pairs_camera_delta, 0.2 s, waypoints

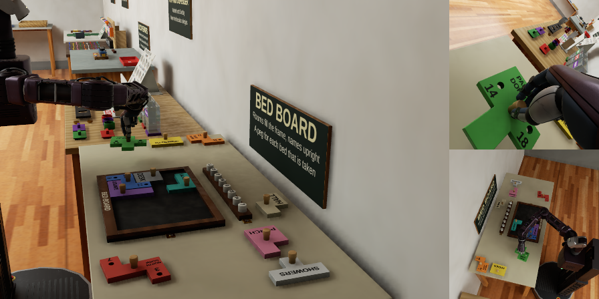R -362 -58 1849, 0 95 32, -48 -28 83, 11, tips 13 29 106, 18 52 104, 3 52 104, -8 33 55, -18 33 50. Base. Camera 641, 0 -95 -32

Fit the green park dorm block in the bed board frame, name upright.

position x=+31 y=+17 z=-52 rotation rx=-0.2 ry=+11.0 rz=+3.7 grip=-11 thumb thumb_x=+0 thumb_y=+20 thumb_z=-7 index index_x=-1 index_y=-10 index_z=-4 middle middle_x=+1 middle_y=-9 middle_z=-4 ring ring_x=+0 ring_y=+0 ring_z=+0 little little_x=+1 little_y=+0 little_z=+0 | base forward=+0 left=+0 turn_left=+0.0
